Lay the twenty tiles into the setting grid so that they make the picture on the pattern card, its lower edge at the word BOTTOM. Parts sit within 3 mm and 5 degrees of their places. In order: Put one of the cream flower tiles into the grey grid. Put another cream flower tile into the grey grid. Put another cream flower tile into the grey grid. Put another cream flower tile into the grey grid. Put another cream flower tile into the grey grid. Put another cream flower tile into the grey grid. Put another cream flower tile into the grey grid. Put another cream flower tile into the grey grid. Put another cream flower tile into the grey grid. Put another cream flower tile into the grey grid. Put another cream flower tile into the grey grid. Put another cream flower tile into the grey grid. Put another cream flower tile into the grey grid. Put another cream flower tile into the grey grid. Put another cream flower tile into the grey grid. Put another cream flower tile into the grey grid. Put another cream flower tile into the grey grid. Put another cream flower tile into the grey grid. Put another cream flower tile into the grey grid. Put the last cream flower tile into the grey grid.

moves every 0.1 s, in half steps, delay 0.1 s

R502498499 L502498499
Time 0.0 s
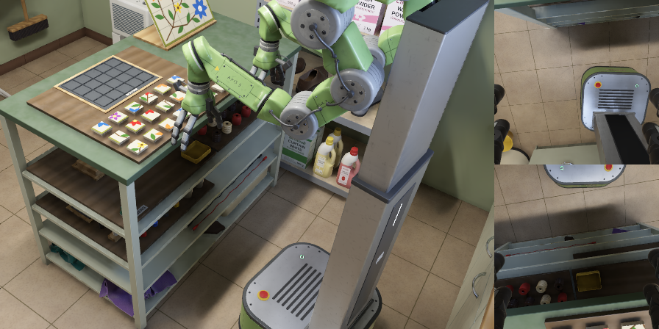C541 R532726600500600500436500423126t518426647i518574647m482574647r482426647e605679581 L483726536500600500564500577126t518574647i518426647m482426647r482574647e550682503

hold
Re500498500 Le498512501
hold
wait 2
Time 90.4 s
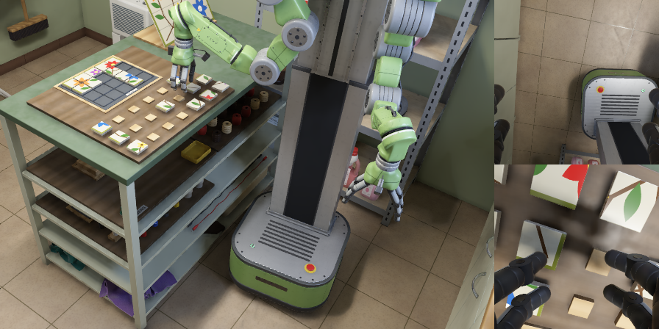C541 R467744627498600501474500403052t518466646i518534646m482534646r482466646e536710606 L608748496500600500408500539126t518574647i518426647m482426647r482574647e620709568

R584508496501538497500
R555512498500524496500
R528512500498512497500
hold
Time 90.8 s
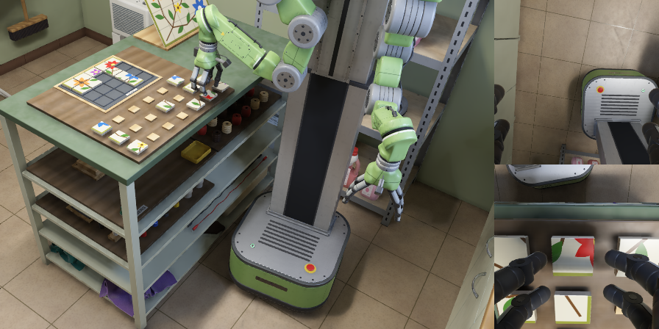C541 R485745626499600501448501415052t518466646i518534646m482534646r482466646e552710600 L609748496500600500408500539126t518574647i518426647m482426647r482574647e620709568

hold
hold
hold
hold
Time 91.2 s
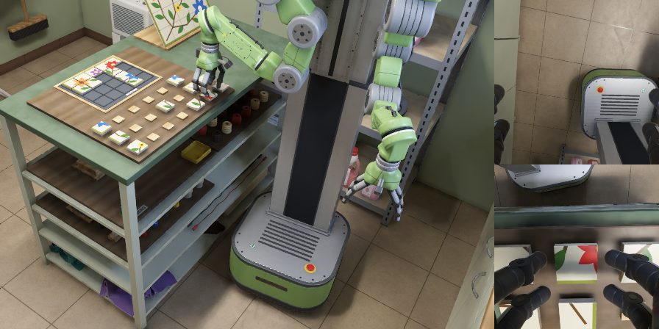C541 R486745626500600501446500416052t518466646i518534646m482534646r482466646e552710599 L609748496500600500408500539126t518574647i518426647m482426647r482574647e620709568

hold
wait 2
R498520501
R498536501500502500500e506516499
R498530501e507506496
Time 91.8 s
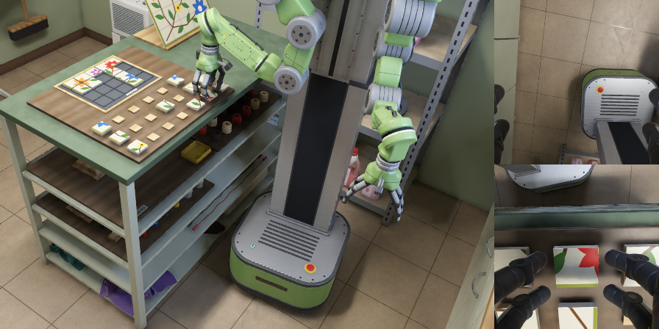C541 R486748626500600501446501416052t518466646i518534646m482534646r482466646e552711599 L609748496500600500408500539126t518574647i518426647m482426647r482574647e620709568

R501516502t500502500i500498500m500498500r500502500
R501508502t500504500i500495500m500495500r500505500
Rt500504500
Rt500504500i500495500m500495500r500505500
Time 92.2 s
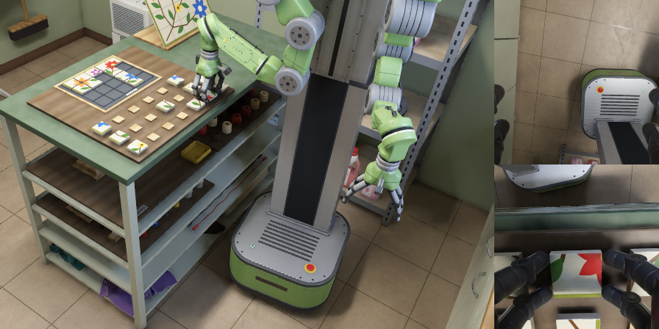C541 R486752626500600501446501416046t518469646i518531646m482531646r482469646e553712599 L609748496500600500408500539126t518574647i518426647m482426647r482574647e620709568

Rt500500501i500499500m500499500r500501500
Rt500506499i500491498m500491498r500509498
Rt500512497i500482495m500482495r500518495
R500498500t500517495i500476493m500476493r500524493
R500482500
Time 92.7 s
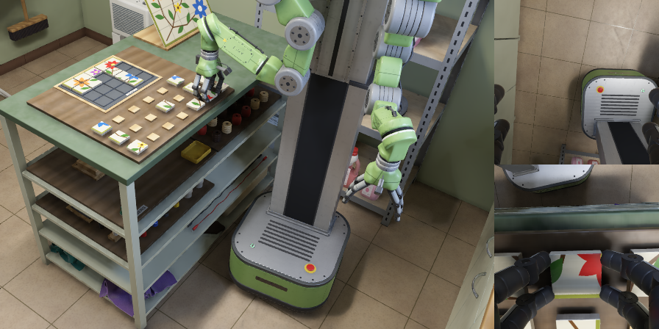C541 R486752626500600501446501416042t518470646i518528646m482529646r482471646e553712599 L609748496500600500408500539126t518574647i518426647m482426647r482574647e620709568

R498466501i500478493
R485464509500508500500
R466470518500520500500
R437482531500536500500
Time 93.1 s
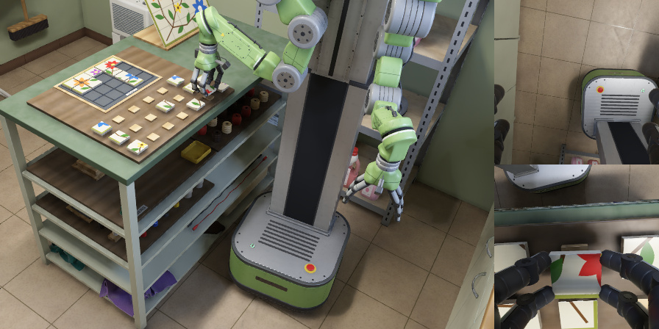C541 R483746627500600501442501419041t518471646i518528646m482528646r482471646e551710600 L609748496500600500408500539126t518574647i518426647m482426647r482574647e620709568

R409494543500550500500
R393500551500560500500
R388500554501564502500
R389498555501566502500
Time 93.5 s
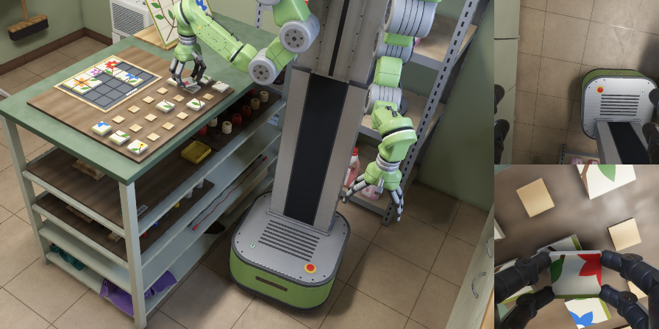C541 R464745636502600500416501446041t518471646i518528646m482528646r482471646e532709607 L608748496500600500408500539126t518574647i518426647m482426647r482574647e620709568

R389496555501566502500
R388496554502566503500
R388496554502564503500
R388496554500564504500
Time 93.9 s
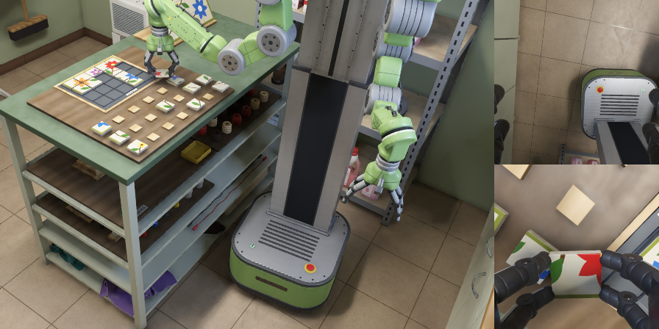C541 R439745647502600500400502492041t518471646i518528646m482528646r482471646e507709618 L608748496500600500408500539126t518574647i518426647m482426647r482574647e620709568

R388496554500566504500
R393496551502564503500
R404496546502556503500
R427504534502542503500
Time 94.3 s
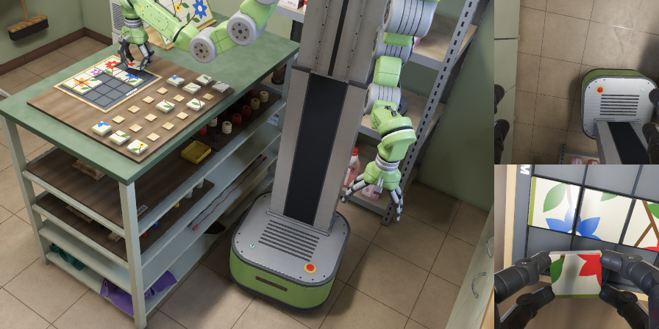C541 R416745658502600499408503538041t518471646i518528646m482528646r482471646e484706628 L608748496500600500408500539126t518574647i518426647m482426647r482574647e620709568

R455512522503528505500
R480510510501514506500
R495502503
hold
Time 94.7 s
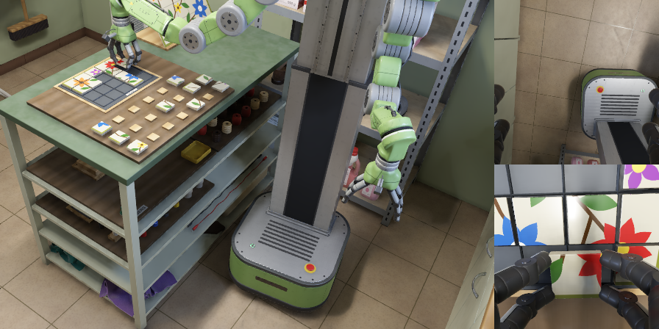C541 R407747663501600499416501554041t518471646i518528646m482528646r482471646e475700632 L608748496500600500408500539126t518574647i518426647m482426647r482574647e620709568

R503498501501500502500
hold
R503502501
R504514500
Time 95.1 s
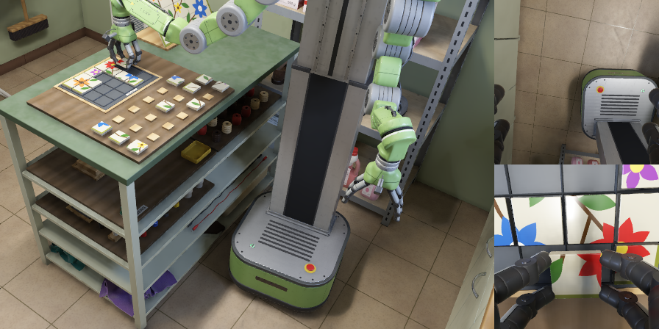C541 R407747663500600500416500554041t518471646i518528646m482528646r482471646e475700632 L608748496500600500408500539126t518574647i518426647m482426647r482574647e620709568

R504524500
R504520500
R503508501t500512497i500483496m500483496r500517496
R503498501502500503500t500504499i500494499m500494499r500506499
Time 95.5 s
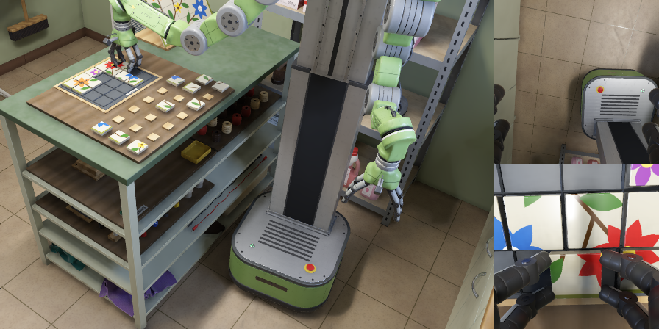C541 R407751663500600500416500554041t518471646i518528646m482528646r482471646e476701632 L608748496500600500408500539126t518574647i518426647m482426647r482574647e620709568

R504492500504500507500t500499500i500501500m500501500r500499500
R504492500506500510500t500499500i500501500m500501500r500499500
R503492501510500513500t500498500i500501500m500501500r500498500
R495494503510500513500t500498500i500502500m500502500r500498500
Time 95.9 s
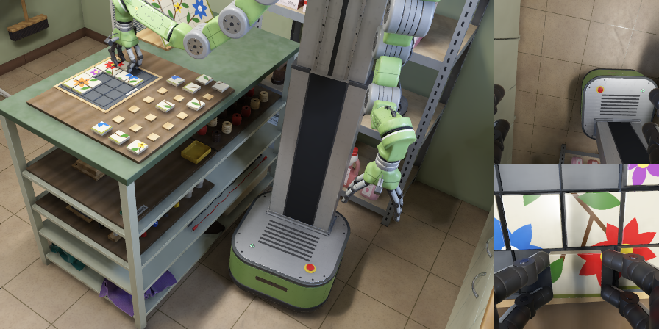C541 R407750663495600504416493554045t518469646i518530647m482531646r482469646e479704631 L608748496500600500408500539126t518574647i518426647m482426647r482574647e620709568

R486494508506500510500t500498500r500498500
R484496512i500503500m500502500
R486498511
R492500507m500502500r500499500
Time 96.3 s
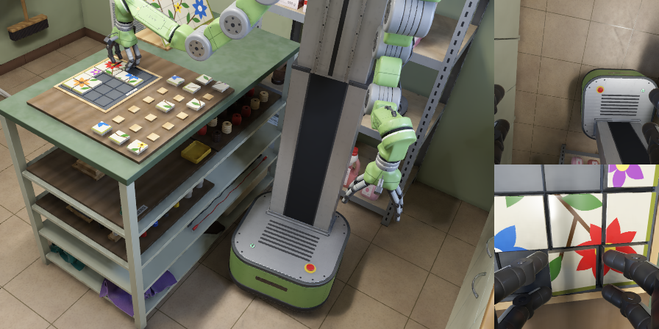C541 R404749665489599507417487554050t518467646i518532647m482532646r482467646e480705630 L608748496500600500408500539126t518574647i518426647m482426647r482574647e620709568

hold
R503498501501500502500
hold
hold
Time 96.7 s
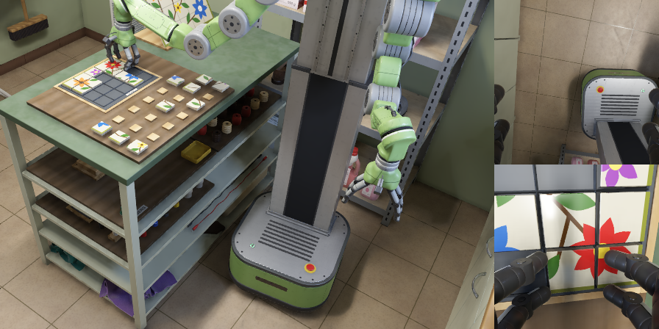C541 R403749665489599508417486554051t518467646i518533646m482534646r482467646e479704630 L608748496500600500408500539126t518574647i518426647m482426647r482574647e620709568

hold
hold
R514478492492500486500
R527462484486498476500
R529468482487488482500
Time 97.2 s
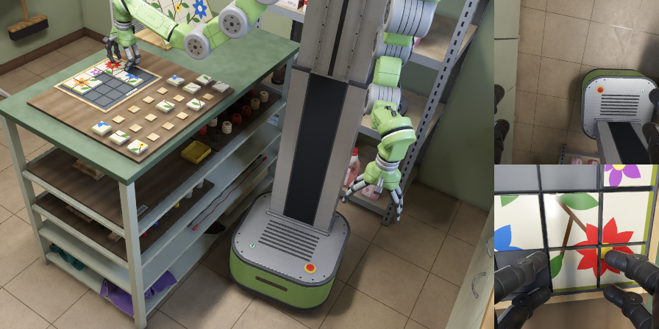C541 R404748665492600506416491554051t518467646i518533646m482534646r482466646e478703631 L608748496500600500408500539126t518574647i518426647m482426647r482574647e620709568

R528486481495474491500
R541496471499452498500
R557498459500430500500
R566498451499418498500
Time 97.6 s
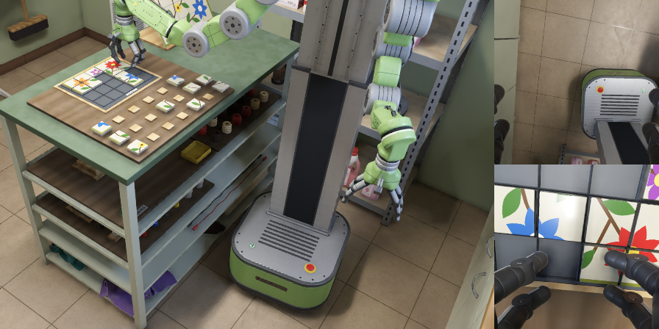C541 R411744660500600500407500536051t518467646i518533646m482534646r482466646e479703630 L608748496500600500408500539126t518574647i518426647m482426647r482574647e620709568

R568498450499414498500
R568500450499412498500
R570502449499410498500
R570500449501410497500
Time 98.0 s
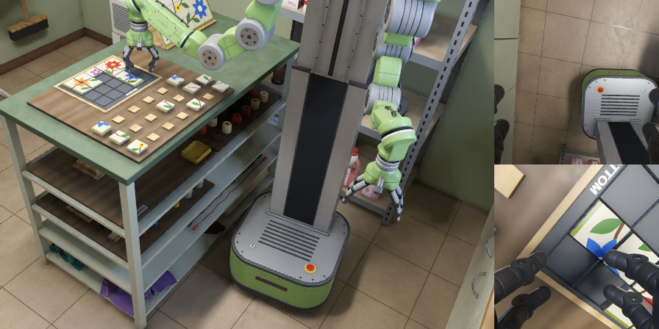C541 R425744649499600500403499474051t518467646i518533646m482534646r482466646e493709623 L608748496500600500408500539126t518574647i518426647m482426647r482574647e620709568

R570500449501410497500
R570500449499410498500
R570500449499410498500
R570500449499410498500
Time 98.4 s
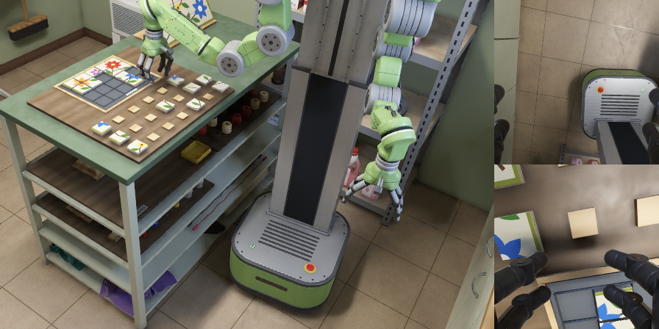C541 R440744638499600501440500420051t518467646i518533646m482534646r482466646e508710615 L608748496500600500408500539126t518574647i518426647m482426647r482574647e620709568

R570500449499410498500
R570500449499412498500
R570500449501412497500
R570502449501410497500
